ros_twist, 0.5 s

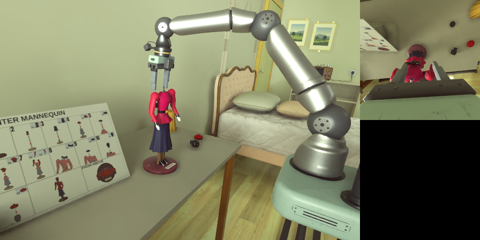R 644 72 336, 6 0 -100, -5 -100 0, 66. Base. Camera 82 854 487, 48 -83 -29, -85 -52 7

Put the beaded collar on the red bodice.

twist: {linear: {x: 0.089, y: -0.203, z: -0.046}, angular: {x: -0.05, y: -0.50, z: -0.08}}
gripper: {position: 0.066}
cmd_vel: {linear: {x: 0.000, y: 0.000}, angular: {z: 0.000}}
